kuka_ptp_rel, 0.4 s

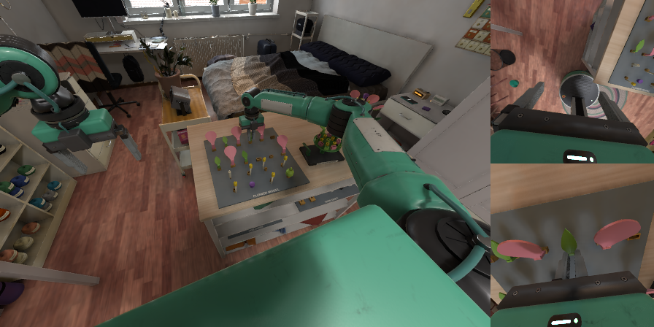R joints 80 35 -91 66 87 -83 35, 726 -285 891, -5 0 -100, -6 -100 0, 10. L joints 103 46 -84 116 -76 100 -108, 503 192 1142, 0 0 -100, 0 -100 0, 110. Torso joints 658. Base. Camera 138 -18 1448, 60 -24 -76, -36 -93 1

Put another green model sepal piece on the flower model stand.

R: PTP_REL {A1 5.45, A2 7.55, A3 0.01, A4 8.46, A5 2.04, A6 -4.50, A7 -8.53}
R: GRIP(7.4)
L: PTP_REL {A1 0.01, A2 -0.07, A3 -0.01, A4 0.03, A5 0.00, A6 0.00, A7 0.09}
